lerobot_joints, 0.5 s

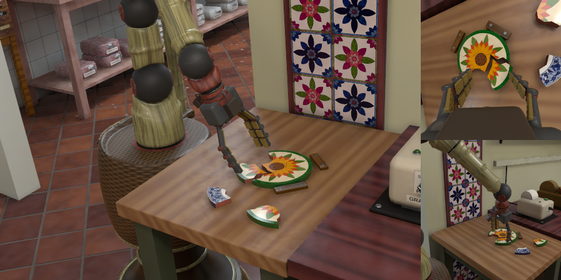R joints 33 -3 16 120 31 42 -45, 463 -164 53, 31 21 -93, -15 -95 -27, 93. Torso joints 42. Camera 1159 -1256 740, -54 72 -44, 83 55 -11
{"j1.pos": 32.9, "j2.pos": -3.1, "j3.pos": 16.5, "j4.pos": 119.9, "j5.pos": 31.5, "j6.pos": 42.0, "j7.pos": -44.8, "grip.pos": 70, "t1.pos": 41.6}

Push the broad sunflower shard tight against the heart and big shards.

{"j1.pos": 32.3, "j2.pos": -2.0, "j3.pos": 14.9, "j4.pos": 120.1, "j5.pos": 30.0, "j6.pos": 42.5, "j7.pos": -21.5, "grip.pos": 70, "t1.pos": 41.6}
